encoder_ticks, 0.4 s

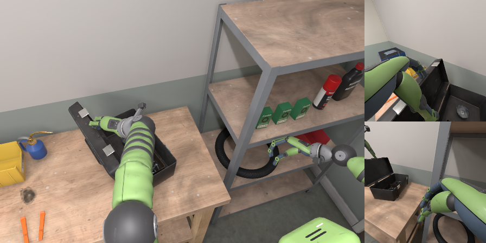R joints 126 48 116 131 -31 30 -6, 432 -383 1161, 17 49 -86, 97 9 24, 21, tips 15 23 147, 23 59 143, 6 59 143. L joints -45 26 -30 99 109 -49 -54, 720 190 1239, 46 -4 -89, -46 -87 -20, 94, tips 15 13 144, 23 -96 144, 6 -96 144. Torso joints 540. Camera 21 234 2094, 58 -28 -76, -36 -93 6
3483,2590,3368,3537,1697,2395,1983,21,15,23,147,23,59,143,6,59,143,1540,2347,1704,3169,3293,1488,1433,94,15,13,144,23,-96,144,6,-96,144,540

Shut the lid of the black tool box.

3483,2590,3368,3537,1697,2394,1983,21,15,23,147,23,59,143,6,59,143,1525,2317,1680,3205,3321,1443,1629,96,16,15,143,23,-96,144,6,-96,144,540
